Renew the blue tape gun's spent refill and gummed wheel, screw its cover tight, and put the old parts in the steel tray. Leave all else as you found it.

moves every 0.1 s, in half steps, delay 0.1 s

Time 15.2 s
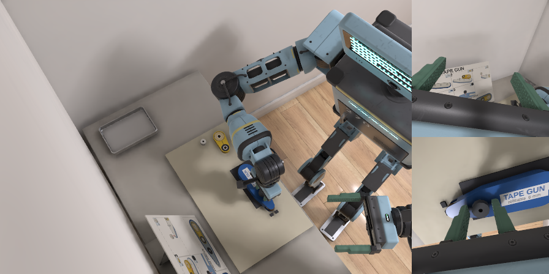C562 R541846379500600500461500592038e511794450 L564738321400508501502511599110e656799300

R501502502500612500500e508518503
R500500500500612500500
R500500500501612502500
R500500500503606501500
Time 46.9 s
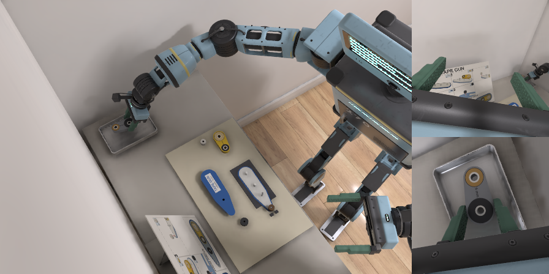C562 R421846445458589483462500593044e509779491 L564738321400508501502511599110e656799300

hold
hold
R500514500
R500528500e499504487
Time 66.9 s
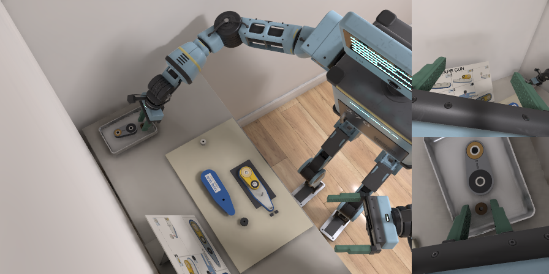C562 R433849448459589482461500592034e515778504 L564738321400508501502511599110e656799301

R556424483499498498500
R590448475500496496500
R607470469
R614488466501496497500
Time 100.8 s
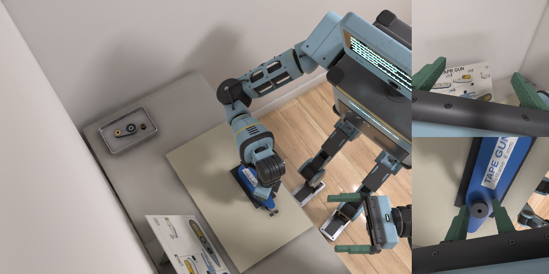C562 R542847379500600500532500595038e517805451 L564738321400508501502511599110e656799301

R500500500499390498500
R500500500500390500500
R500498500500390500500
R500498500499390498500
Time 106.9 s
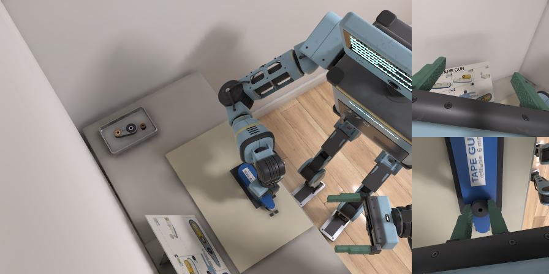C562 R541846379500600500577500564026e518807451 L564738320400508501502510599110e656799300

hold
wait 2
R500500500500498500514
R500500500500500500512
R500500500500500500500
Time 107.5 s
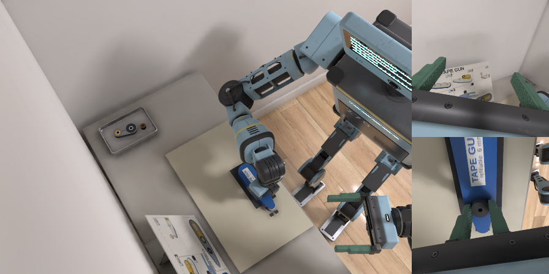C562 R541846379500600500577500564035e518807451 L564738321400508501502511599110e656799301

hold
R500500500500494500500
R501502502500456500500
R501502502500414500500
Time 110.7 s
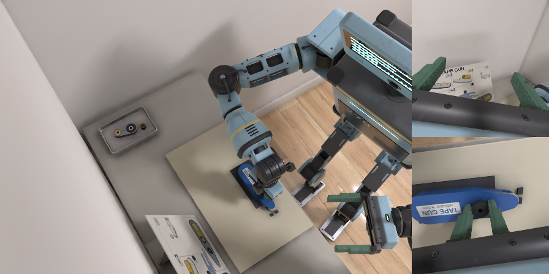C562 R542847379500600501562501422026e508781448 L564738321400508501502511599110e656799301

R498500501500506500500
R500500500500540500500
R501500502500582500500
R501500502500604500500
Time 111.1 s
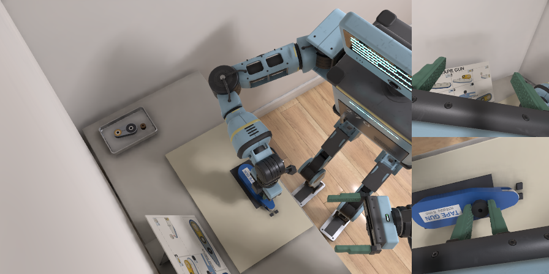C562 R542847379500600501545501411026e508782448 L564738321400508501502511599110e656799301

R500502500501610502500
R500502500501610502500
R500502500500610500500
R501502502500610500500
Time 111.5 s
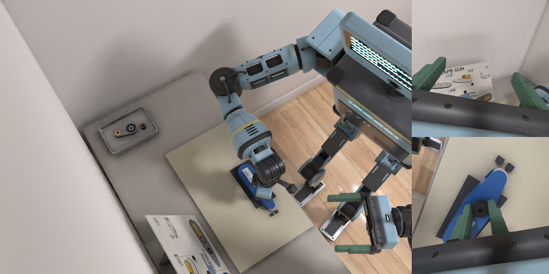C562 R542847379500600501466501406026e509786449 L564738321400508501502511599110e656799301

R501502502501610502500
R501502502501610502500e503514503
R500504500501610502500
R500504500501610502500
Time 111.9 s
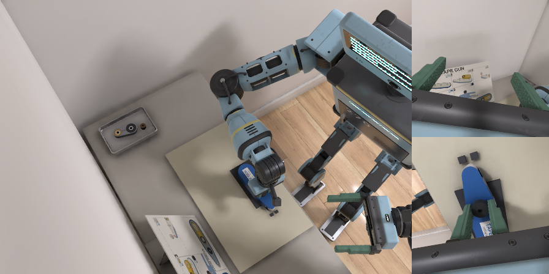C562 R542847379500600501405500470026e510790450 L564738321400508501502511599110e656799300

R500504500501610502500
R501504502501610502500
R501504502501608502500
R501504502501596502500
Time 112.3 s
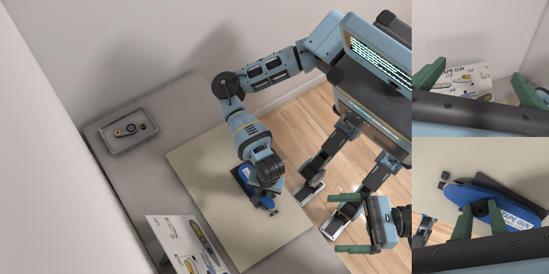C562 R542846379500600500408500539026e512794450 L564738321400508501502511599110e656799300

R501504502501582502500
R501506502503564501500
R501506502502548499500
R500504500500528500500
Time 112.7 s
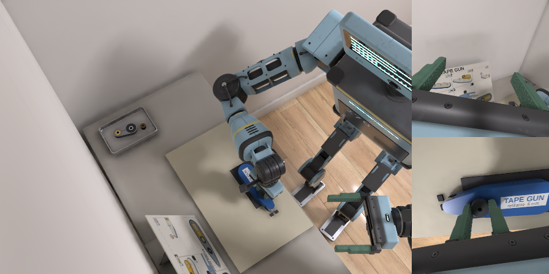C562 R542847379500600500441500581028e513798451 L564738321400507501502511599110e656799300

hold
hold
R498504501502538499500
R498504501501576502500e506512499
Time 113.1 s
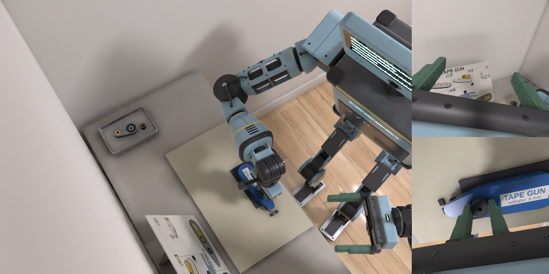C562 R542847379500600500450500586027e513798451 L564738321400508501502511599110e656799300

R498504501501594502500
R499504503501594502500
R499504503503596501500
R499504503503596501500
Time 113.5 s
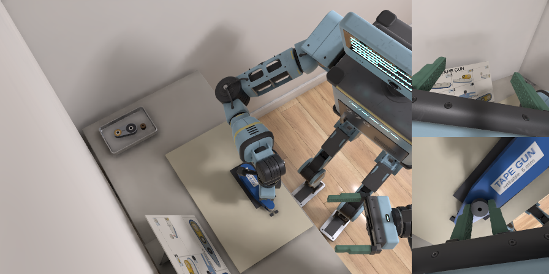C562 R542847379500600500513500599027e515802451 L564738320400507501502510599110e656799300

R498504505503584501500
R500504504503570501500
R500504504503554501500
R502502504502538499500
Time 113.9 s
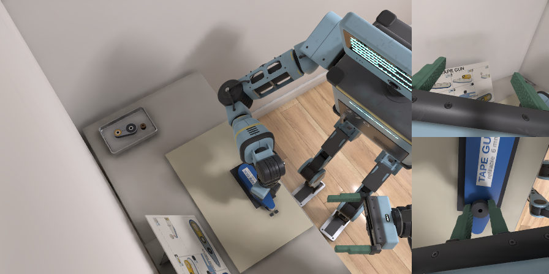C562 R541847379500600500565500576026e518806451 L564738321400508501502511599110e656799300

R500502504502520499500
hold
hold
R500500500500500500500
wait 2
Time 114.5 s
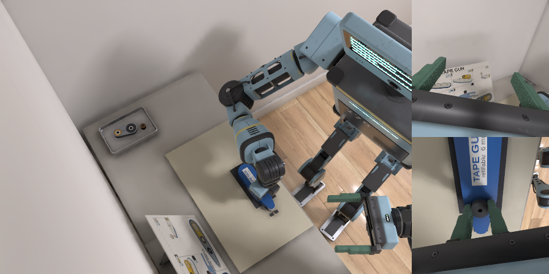C562 R541847379500600500573500568026e519808451 L564738321400508501502510599110e656799300

hold
R501500502500500500524
hold
hold
hold
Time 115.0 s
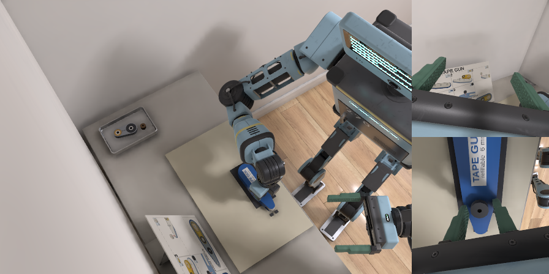C562 R542847379500600500573500568048e519808451 L564738321400508501502511599110e656799300

R500498500
R501482502502502499500
R502460504
R506434508495488504500e475456498
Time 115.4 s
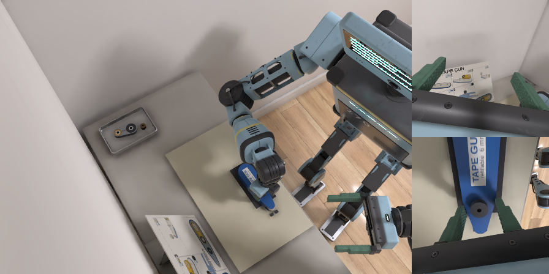C562 R542845379500600500574500568050e518807451 L564738321400508501502511599110e656799300

R508414514489468509500e460430509
R513418523482446515500e459424525
R517434532479430521500e468442541
R517448534477426526500e478462547
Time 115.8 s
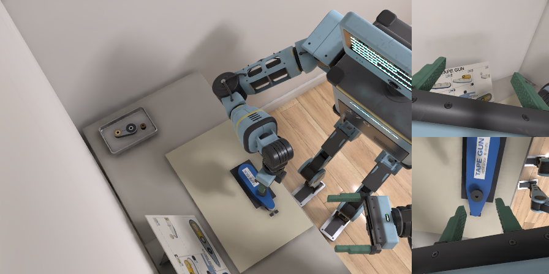C562 R543830382494600492557510582050e512795453 L564738321400507501502511599110e656799301

R518456531480428529500e484470542
R516466526486444526500
R510476517489462520500
R505488511496480511500
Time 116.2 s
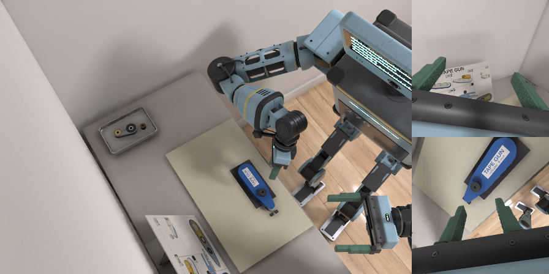C562 R547820389483594472507530595050e508788461 L564738321400507501502511599110e656799301

R502496504
hold
hold
hold
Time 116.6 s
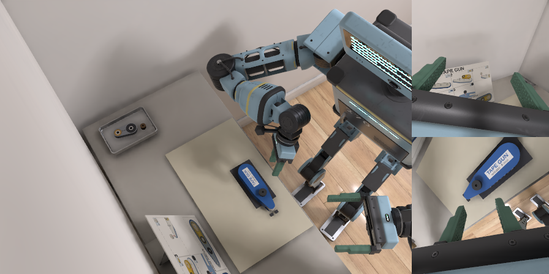C562 R548818390481593468497531595050e508787463 L564738321400508501502511599110e656799301

hold
hold
hold
hold
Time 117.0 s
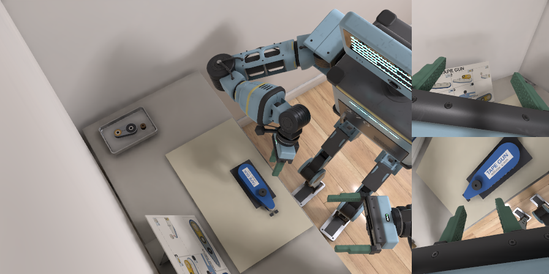C562 R548818390481593469497531595050e508787463 L564738321400508501502511599110e656799301

hold
hold
hold
hold
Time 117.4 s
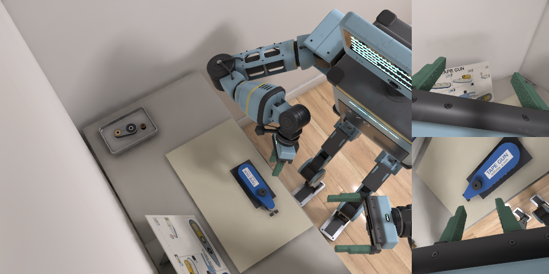C562 R548818390481593469497531595050e508787463 L564738321400508501502511599110e656799301

done
